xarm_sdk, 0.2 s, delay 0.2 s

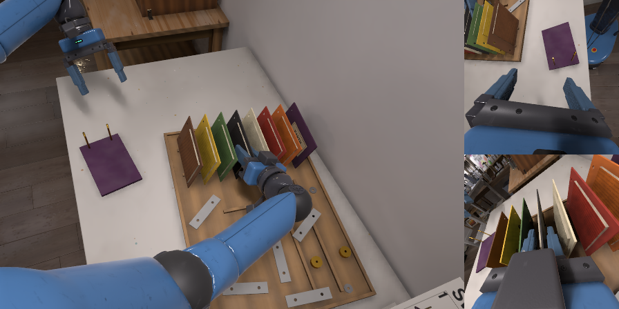R 656 -211 77, 56 73 -39, 65 -68 -34, 24. L 604 176 146, -24 -57 -79, -62 71 -33, 94. Base. Camera 166 -346 758, 55 19 -81, 46 -88 11
right.set_servo_cartesian([656.1, -211.4, 77.4, -139.1, -58.5, 7.0])
right.set_gripper_position(220)
left.set_servo_cartesian([604.3, 176.1, 146.2, -157.4, -31.5, -151.4])
left.set_gripper_position(850)
base.move(0.0, 0.0, 0.0)

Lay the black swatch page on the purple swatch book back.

right.set_servo_cartesian([656.4, -211.7, 77.2, -139.0, -58.6, 6.9])
right.set_gripper_position(3)
left.set_servo_cartesian([604.4, 176.2, 146.1, -157.4, -31.5, -151.4])
base.move(-0.2, 0.0, 0.0)
